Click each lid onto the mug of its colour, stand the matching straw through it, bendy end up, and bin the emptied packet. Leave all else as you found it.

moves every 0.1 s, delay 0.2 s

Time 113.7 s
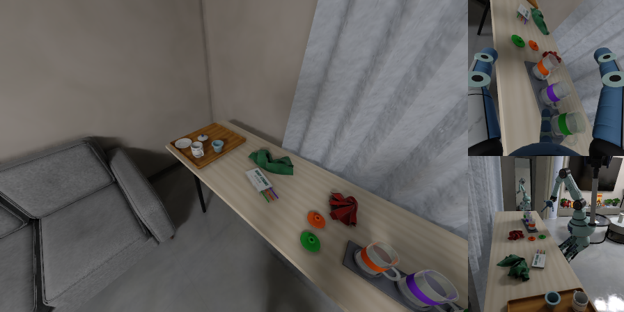C540 R616617234484523596594476522142t500418647i571541647m429541647e593523189 E547540

hold
E491501
E469505
E437509
E404514
E377518
E360521
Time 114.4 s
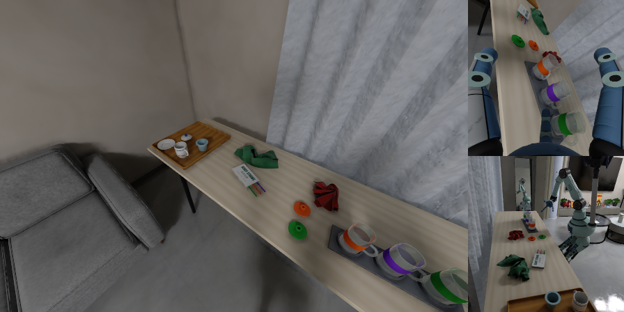C542 R612616258463523590587476542142t500418647i571541647m429541647e599522210 E534542

E354522
E362521
E382518
E414513
E450507
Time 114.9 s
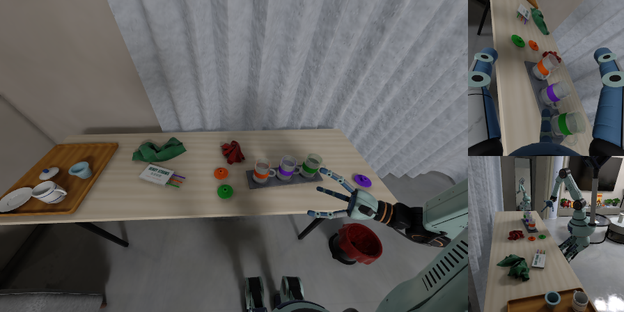C548 R563613325412523542537476590142t500418647i571541647m429541647e586520281 E492549

hold
hold
hold
hold
hold
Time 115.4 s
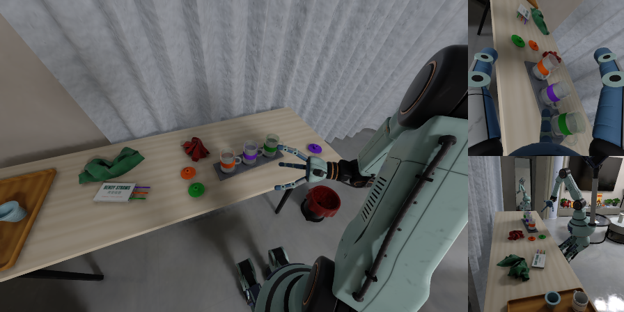C550 R545613334406523526520476595142t500418647i571541647m429541647e575519295 E482550

hold
R484505501500498496500t500507500i494497500m506497500
R466510502500496492500t500512500i490494500m510494500
R452514503501495489500t500511500i490494500m510494500
R446516503501494488500t500509499i491495499m509495499
R443517502501494487500t500506500i491495500m509495500
R442517501501494487500t500505500i490495500m510495500
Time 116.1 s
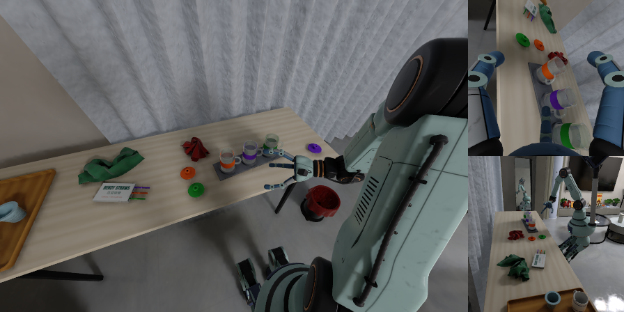C550 R530618335408535521511473596124t500430647i561535647m439535647e564516294 E482550

R441517500502495487500t500505500i490494500m510494500
R442517500502496487500t500507500i490494500m510494500
R443517499502496487500t500508500i490494500m510494500
R443516499503496487500t500508500i490494500m510494500
R442516499503496488500t500508500i490494500m510494500
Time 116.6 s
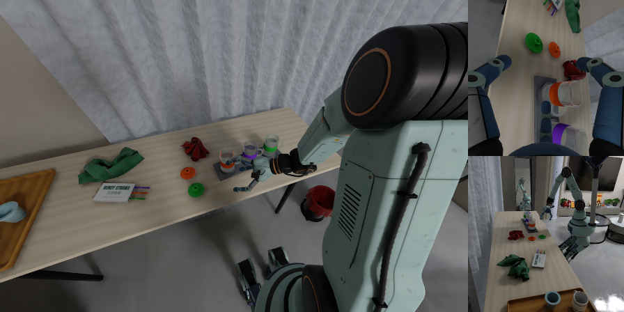C550 R499628335418555513494470595096t500439647i546527647m454527647e547514291 E482550

R443517499504497488500t500508500i490494500m510494500
R449515500504497489500t500509500i489494500m511494500
R459512500503498491500t500511500i489494500m511494500
R477507500502499495500t500512500i495497500m505497500
R492502500t500512500i495497500m505497500
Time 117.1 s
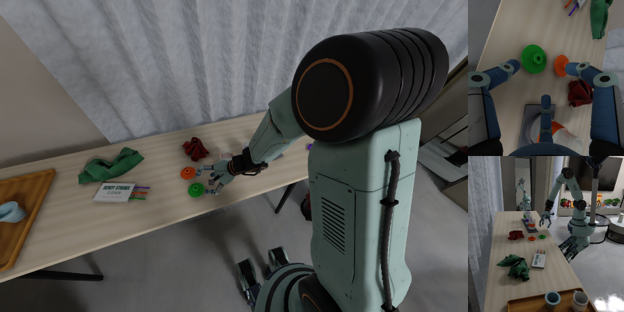C550 R470637334431572511480467592065t500452647i532518647m468518647e532516290 E482550

Rt500512500
Rt500504499i493496498m507496498
Rt500515494i479487490m521487490
R498504501t500506499i493496498m507496498
R490518501t500517495i484491492m516491492
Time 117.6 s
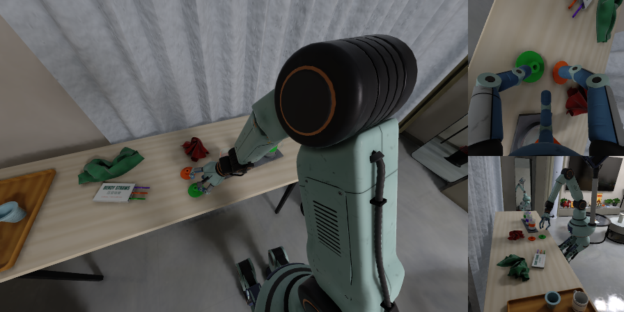C550 R466639334433573512479466592042t500468646i523514646m477514646e531517290 E482550

R482529501t500496503i512507505m488507505
R481530502500500501500
R486524502
R492518501
R495514500
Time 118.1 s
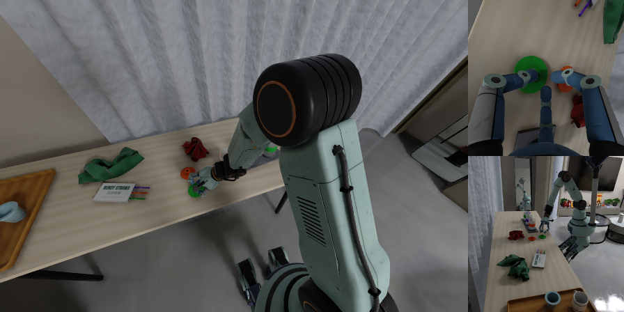C550 R460650334433573511479466592034t500473646i521512646m479512646e523526299 E482550

R498507501
hold
hold
Rt500499501m503498500
Rt500509501m511493500
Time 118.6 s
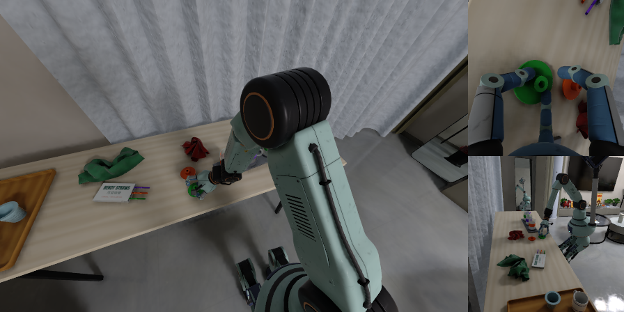C550 R458654335432573511479466592040t500473646i525514647m476514646e521529301 E482550

Rt500511501m512493500
Rm507496500
Rt500506500m505496498
Rm504494496
Rm503492495
Rm502490495
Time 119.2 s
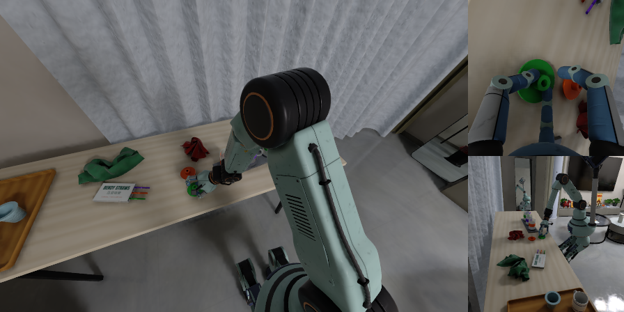C550 R458655335432573511479466592031t500481648i525514647m482513648e521529301 E482550

Rm503488494
Rm505487494
hold
hold
R502488500500501500500
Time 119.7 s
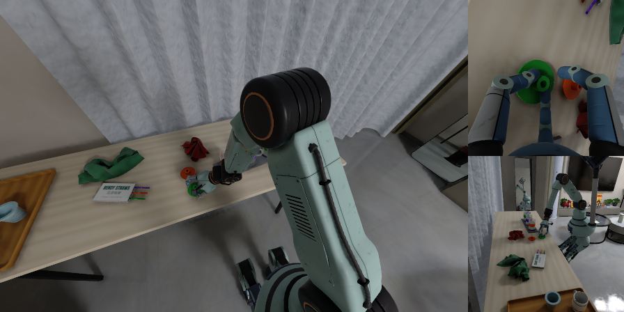C550 R458655335432573511479466592032t500480648i525514647m479510646e521529301 E482550

R506476500
R521467500500504500500
R537466501499507500500
R547466503499508500500
R552468504499509500500
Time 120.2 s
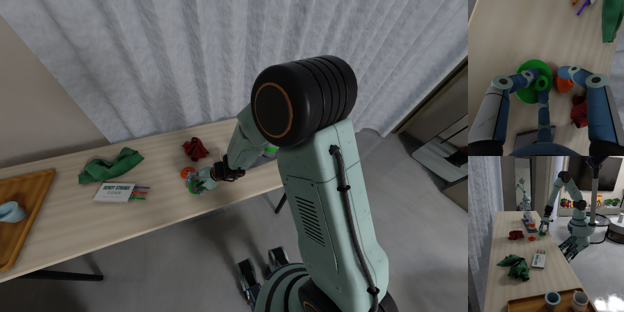C550 R465644335433573515483466593033t500479649i525514647m478507645e530518292 E482550

R556469507499510500500
R556471510499511500500
R555474514499512500500
R556477518500513499500
R555481523500512499500
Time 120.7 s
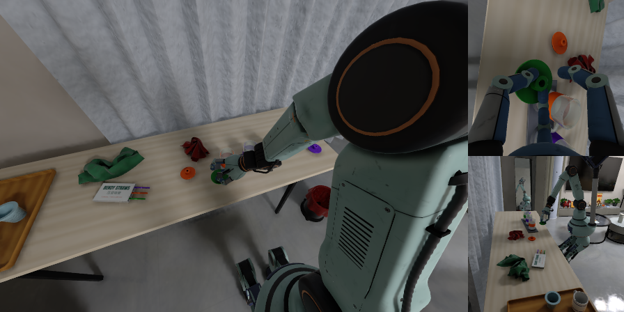C550 R493627340436572526501468595033t500479649i525514647m478507645e545507277 E482550

R555484528500513499500
R553487533500513499500
R552490535500513499500
R553493537500513499500
R552494538501512499500
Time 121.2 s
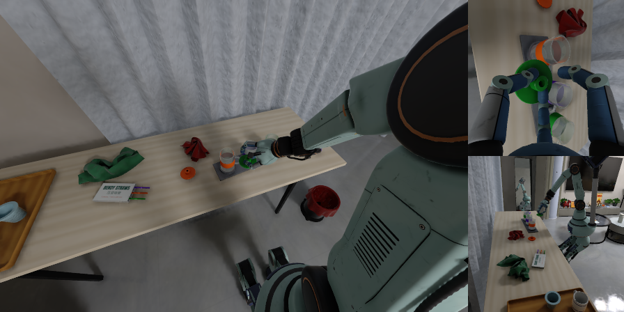C550 R522618354444573540523468592033t500479649i525514647m478507645e550506274 E482550

R550495538501512499500
R550496539501512499500
R550495540500512499500
R549495539500512500500
R543496534501511500500
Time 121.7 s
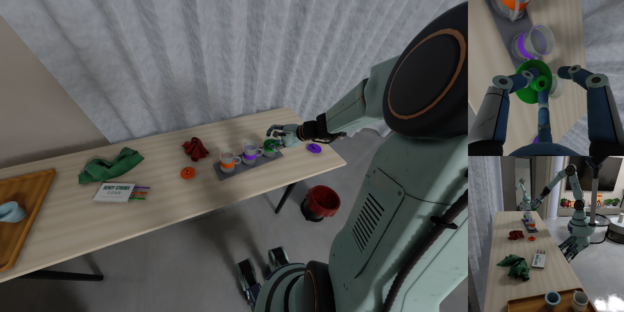C550 R550615375455573551542467584033t500479649i525514647m478507645e557510285 E482550

R535497529501509499500
R521498518501505499500
hold
R500500500501501500500
hold
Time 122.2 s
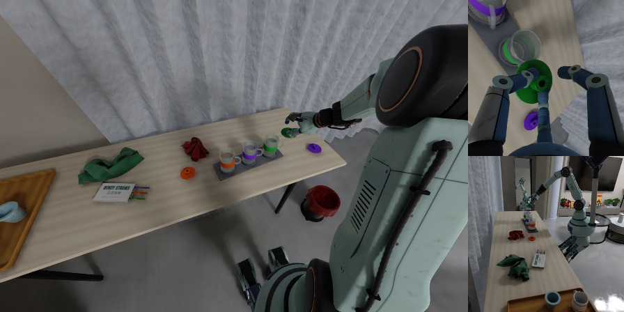C550 R568613390463573557554466577033t500479649i525514647m478507645e562514291 E482550

R500500500
R498501501
R486505503501500500500
R472511506502500501500
R465514508503500501500
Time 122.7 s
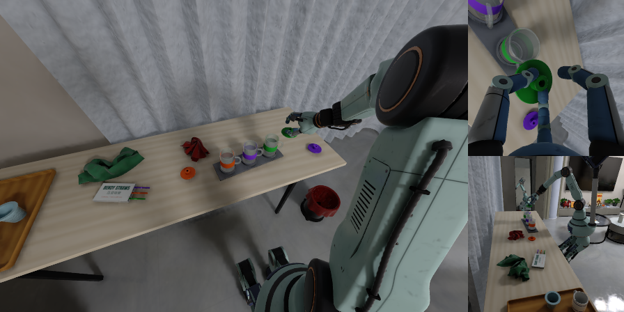C550 R567614390464573558554466577033t500479649i525514647m478507645e561514291 E482550

R466515507503500501500
R477514505503500501500
R488514502
R495514501
R499514501
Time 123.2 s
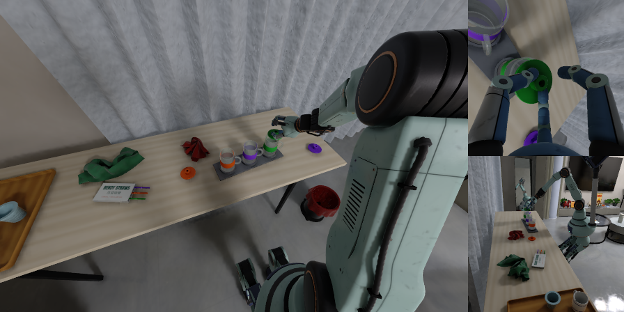C550 R552621393463569562555463575033t500479649i525514647m478507645e558517296 E482550

R501513500
R501513500
R501515500m505504502
R501518501m508505503
R502517501m513503501
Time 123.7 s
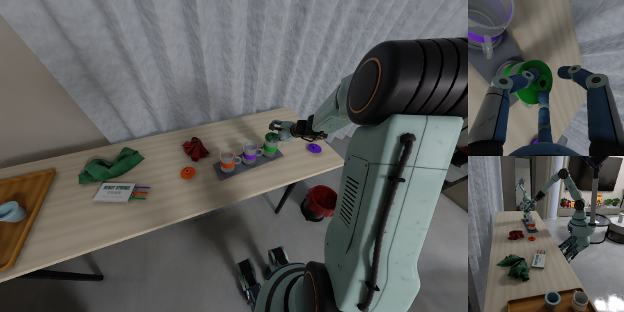C550 R551627394462568562555463575031t500481648i525514647m479509645e558519300 E482550

R503516503m511496501
Rm510486499
Rm507477495
R504513504t500498501m507484495
R504510503t500501500m501495498
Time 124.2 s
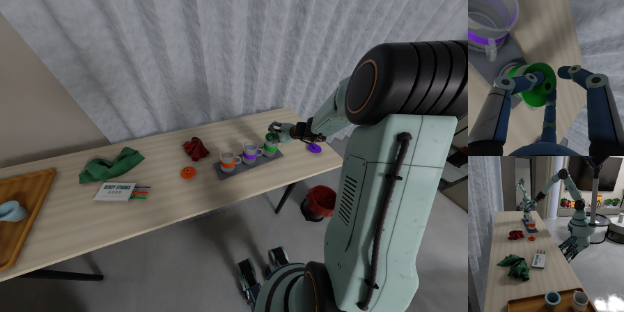C549 R550628394461568562555463575028t500487645i525514647m485519650e559520301 E482550

R503505503t500501500i501501500m499503500
R503501503t500498500i503502500m497504500
R503498502t500495500i505503500m495504500
R502498501t500485501i505503500m490501498
R501497501t500483501i501501500m492497498
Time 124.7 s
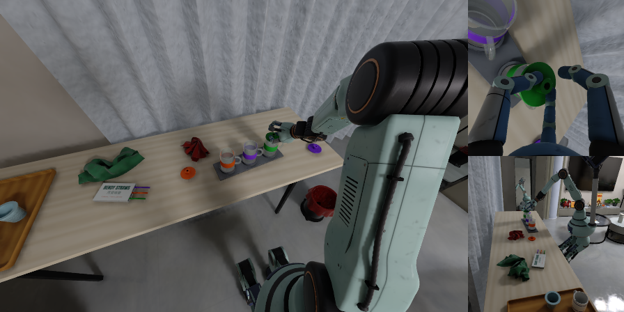C550 R551627393462569562555464575032t500486645i526515647m483521649e558519299 E482550

R501487500t500484501i497498500m495495498
R503476498t500489501i495497500m499495499
R517473496500503500500t500499501m500496499
R535478496500507501500t500504501
R549495498500509501500t500506500m501498500
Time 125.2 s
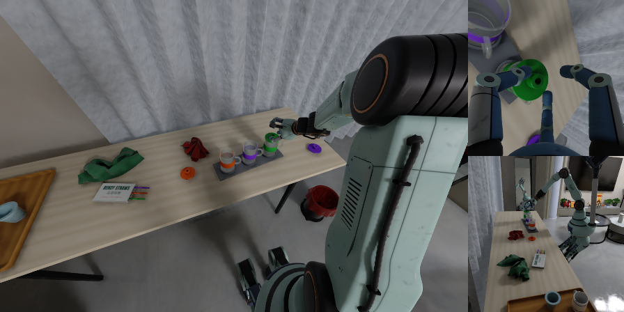C550 R552620393463569562555463575047t500466646i526515647m475517647e558515293 E482550

R556513500500510501500
R558523500500510500500
R557526500499509499500
R559526499499510499500
R559526499500511500500
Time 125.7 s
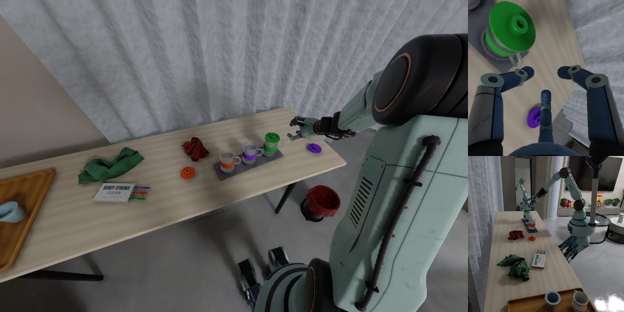C550 R580623392473569567568464564041t500471646i525514647m475514647e568519297 E482550

R557526499500511500500
R555525499500510499500
R549522499500509499500
R541519499500508499500
R524512499500505499500
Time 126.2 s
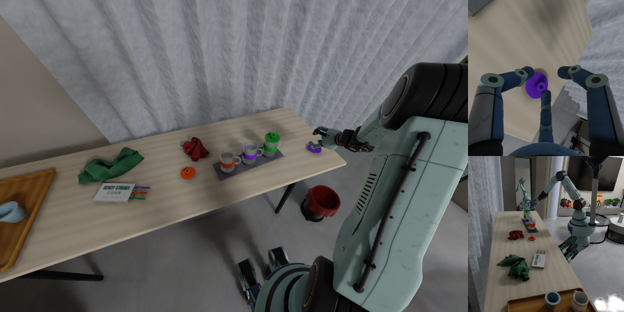C550 R612637392485569571578464551041t500471646i525514647m476514647e583530304 E482550

hold
R500499500
hold
hold
hold
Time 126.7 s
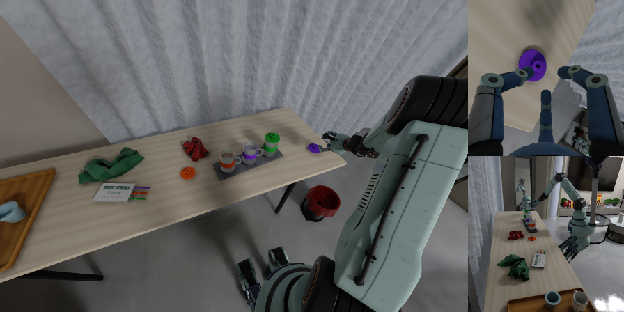C550 R620641392490569571581464546041t500471646i525514647m476514647e586532305 E482550

R497512512
R495524523
R495528524
R496522518
R497517511
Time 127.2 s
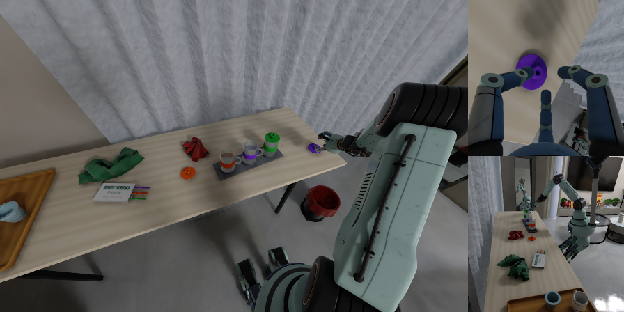C550 R619649399490570571581464547041t500471646i525514647m476514647e587539311 E482550

R499515507
R500509503
hold
hold
Rt500508501m506496500
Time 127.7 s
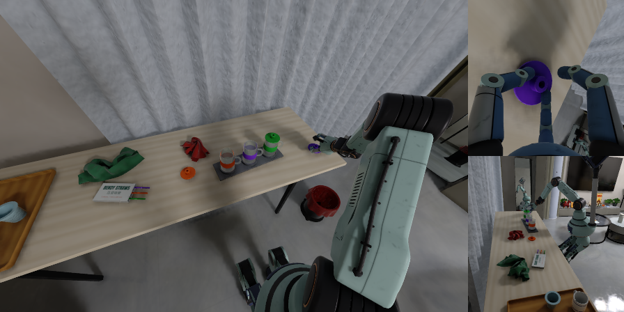C550 R618655403490570571581464547040t500473646i525514647m476514647e588544315 E482550

Rt500511501
hold
Rt500506500m504498499
Rm506496498
Rm508493497
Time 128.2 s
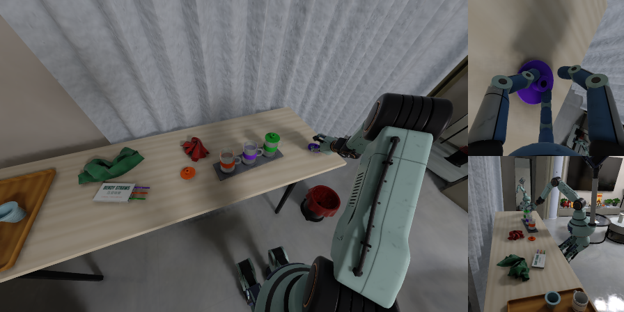C550 R618655403490570571581464547032t500481648i525514647m479513648e588545315 E482550

Rm510491496
Rm511489495
Rm511488494
Rm511487493
hold
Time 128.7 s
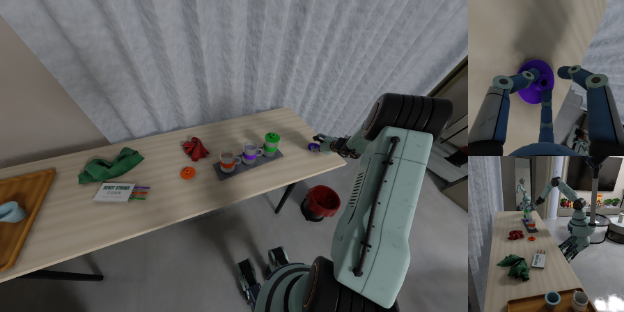C550 R618655403490570571581464547031t500480648i525514647m482512647e588544315 E482550

hold
R498488500
R494475499500499500500
R482464497501497500500
R468461494500495500500
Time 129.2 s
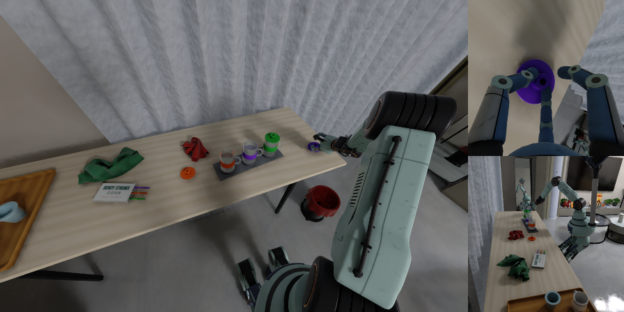C550 R617650402490569571581464547031t500477649i525514647m484510646e587541313 E482550

R457461492500493500500
R451462491501492500500
R450463491501492500500
R448463490501491500500
R448466490500491500500
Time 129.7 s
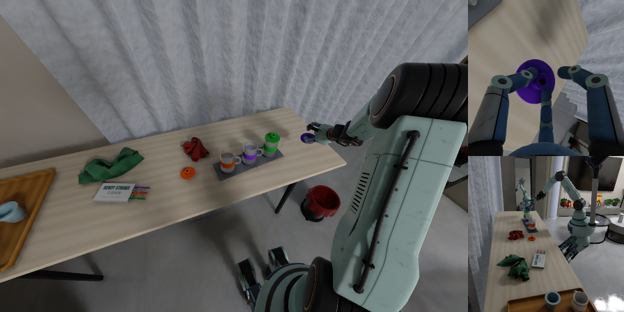C550 R594628398482568571574462555031t500477649i525514647m484510646e572524302 E482550

R446469490500491500500
R443473489500491500500
R441478488500491500500
R440487488500491500500
R441494489499491501500
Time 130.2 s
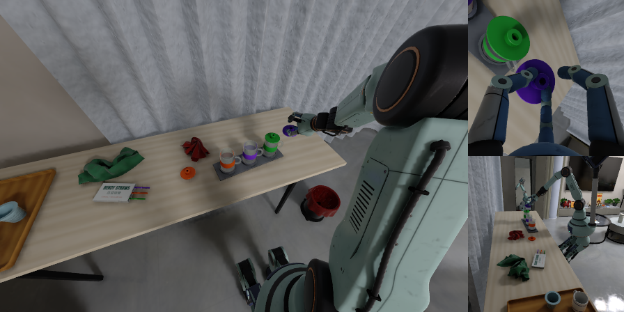C550 R564613392471568567564461566031t500477649i525514647m484510646e558512289 E482550

R446501490498491501500
R455506492498492501500
R475506495
R492502498
R500500500
